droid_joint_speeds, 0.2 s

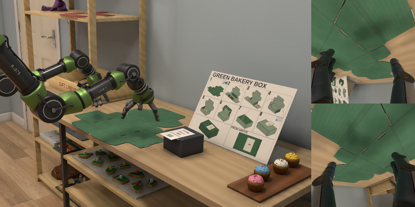R joints 3 28 82 -4 -70 -133, 722 -207 85, 18 39 -90, -77 63 12, 126, tips 0 -75 146, 12 74 147, -12 74 147. L joints -10 29 81 -13 -72 -119, 719 88 85, 19 -39 -90, 75 65 -12, 126, tips 0 75 145, 12 -74 147, -12 -74 147. Torso joints 587. Base. Camera -259 -1477 614, 62 74 -28, 77 -64 1

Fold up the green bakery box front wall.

[0.00, 0.00, 0.01, 0.00, 0.00, 0.00, 0.00, 0.000, 0.000, 0.000, 0.000, 0.000, 0.000, 0.000, 0.000, 0.000, 0.01, 0.00, 0.00, 0.00, 0.00, -0.01, 0.00, 0.000, 0.000, 0.000, 0.000, 0.000, 0.000, 0.000, 0.000, 0.000, -0.006, 0.000, 0.000, 0.00]
